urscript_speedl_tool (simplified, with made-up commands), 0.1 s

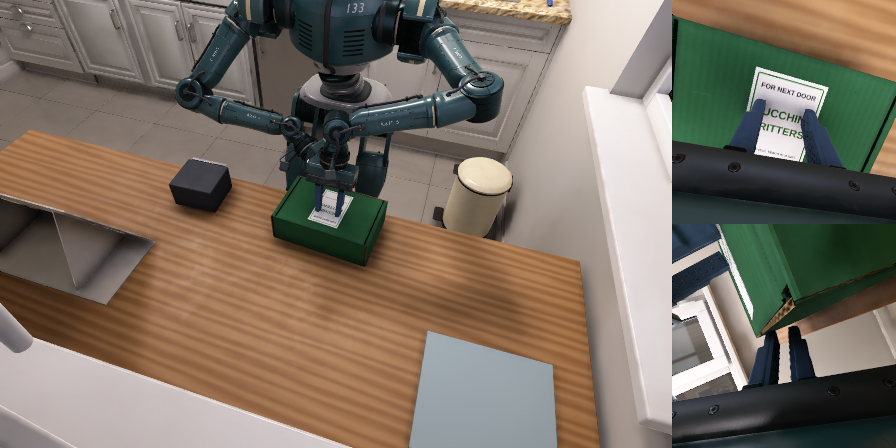R 29 757 798, 62 37 -69, -24 93 29, 12. L 2 726 688, -8 97 -23, -95 0 33, 40. Base. Camera 1621, 2 75 66, 100 -3 0

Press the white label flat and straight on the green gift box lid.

right: speedl(in_tool([0.000, 0.000, 0.000, 0.00, 0.00, 0.00]), a=5)
right: rq_move(227)
left: speedl(in_tool([-0.075, 0.002, -0.015, 0.00, 0.00, 0.00]), a=5)
left: rq_move(162)
set_base([0.000, 0.000, 0.00])
